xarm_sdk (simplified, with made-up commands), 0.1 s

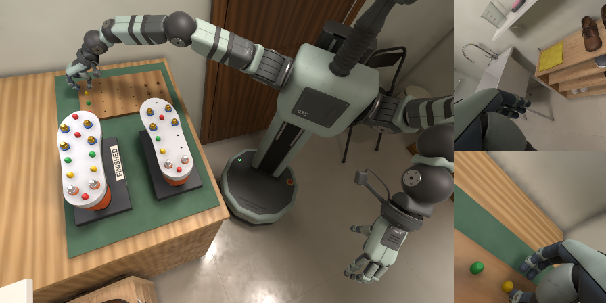R 320 -812 64, 0 0 -100, 50 -86 0, 24, tips 12 21 104, 20 58 106, 5 58 105, -8 34 56. L 546 135 249, 0 0 -100, -100 0 0, 81, tips 13 10 103, 18 -89 104, 3 -89 105, -11 -90 102. Base. Camera 750 -158 737, -53 -8 -84, -38 91 15
right.set_servo_cartesian([319.6, -812.0, 64.3, -179.9, 0.0, 30.3])
right.set_gripper_position(252)
right.move_thumb(12.4, 21.1, 104.4)
right.move_index(20.3, 57.7, 105.9)
right.move_middle(5.3, 57.5, 105.2)
right.move_ring(-8.0, 34.1, 55.6)
left.set_servo_cartesian([545.5, 135.3, 249.3, 179.9, 0.0, -90.0])
left.set_gripper_position(850)
left.move_thumb(12.6, 10.3, 103.3)
left.move_index(17.8, -89.0, 104.3)
left.move_middle(3.3, -89.5, 105.3)
left.move_ring(-10.6, -90.1, 102.1)
base.move(0.0, 0.0, 0.0)

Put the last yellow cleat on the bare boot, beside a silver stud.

right.set_servo_cartesian([320.2, -812.3, 58.4, -180.0, 0.0, 30.4])
right.move_thumb(12.2, 20.6, 104.4)
right.move_index(20.3, 57.8, 105.8)
right.move_middle(5.3, 57.3, 105.2)
right.move_ring(-8.0, 33.8, 55.2)
left.set_servo_cartesian([545.3, 135.2, 249.4, 179.9, 0.0, -90.0])
